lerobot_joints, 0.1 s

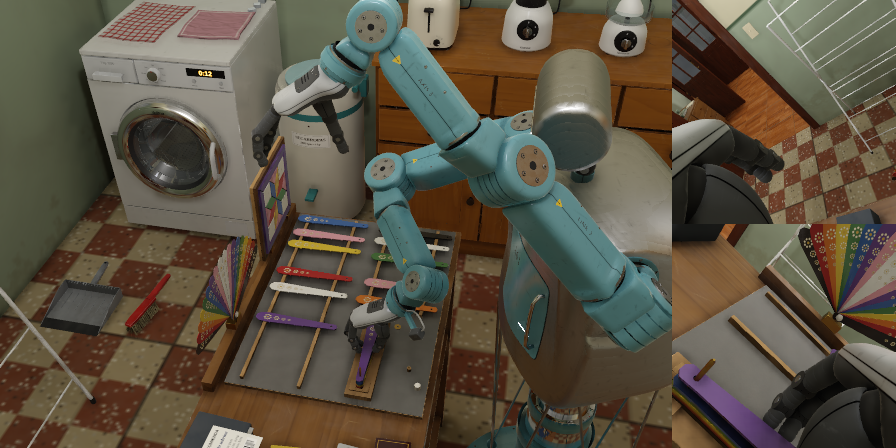R joints 75 19 -102 114 29 -102 119, 428 -64 55, 4 -2 -100, 93 -36 4, 18, tips 14 30 125, 24 63 126, 7 64 125. L joints 142 -14 -48 11 51 -105 22, 534 51 636, 0 0 -100, -100 0 0, 96, tips 15 12 123, 21 -106 124, 4 -106 125. Torso joints 313. Base. Camera 574 944 1225, -7 -77 -63, -99 12 -4
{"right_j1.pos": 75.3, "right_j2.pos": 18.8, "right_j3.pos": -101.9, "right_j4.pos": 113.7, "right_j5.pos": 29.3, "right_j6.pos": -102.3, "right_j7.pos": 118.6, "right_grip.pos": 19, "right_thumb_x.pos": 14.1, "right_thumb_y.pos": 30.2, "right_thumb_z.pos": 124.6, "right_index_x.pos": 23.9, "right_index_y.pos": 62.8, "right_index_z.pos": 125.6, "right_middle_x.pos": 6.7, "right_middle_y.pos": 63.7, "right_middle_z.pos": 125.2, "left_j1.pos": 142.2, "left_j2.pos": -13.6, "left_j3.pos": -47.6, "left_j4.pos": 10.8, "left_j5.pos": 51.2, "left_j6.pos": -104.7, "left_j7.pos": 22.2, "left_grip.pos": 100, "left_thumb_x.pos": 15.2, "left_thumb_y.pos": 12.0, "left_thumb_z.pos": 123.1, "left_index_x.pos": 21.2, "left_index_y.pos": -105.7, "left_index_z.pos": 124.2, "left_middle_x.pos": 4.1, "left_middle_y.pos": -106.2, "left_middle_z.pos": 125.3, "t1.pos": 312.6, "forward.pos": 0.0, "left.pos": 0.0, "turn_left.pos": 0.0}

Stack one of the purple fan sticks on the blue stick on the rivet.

{"right_j1.pos": 74.4, "right_j2.pos": 18.8, "right_j3.pos": -102.4, "right_j4.pos": 112.8, "right_j5.pos": 28.3, "right_j6.pos": -101.2, "right_j7.pos": 118.7, "right_grip.pos": 3, "right_thumb_x.pos": 14.8, "right_thumb_y.pos": 35.3, "right_thumb_z.pos": 123.5, "right_index_x.pos": 23.1, "right_index_y.pos": 60.1, "right_index_z.pos": 124.8, "right_middle_x.pos": 6.6, "right_middle_y.pos": 61.4, "right_middle_z.pos": 124.4, "left_j1.pos": 142.2, "left_j2.pos": -13.6, "left_j3.pos": -47.6, "left_j4.pos": 10.8, "left_j5.pos": 51.2, "left_j6.pos": -104.7, "left_j7.pos": 22.1, "left_grip.pos": 100, "left_thumb_x.pos": 15.2, "left_thumb_y.pos": 12.0, "left_thumb_z.pos": 123.1, "left_index_x.pos": 21.2, "left_index_y.pos": -105.7, "left_index_z.pos": 124.2, "left_middle_x.pos": 4.1, "left_middle_y.pos": -106.2, "left_middle_z.pos": 125.3, "t1.pos": 312.6, "forward.pos": -0.1, "left.pos": 0.0, "turn_left.pos": 0.0}
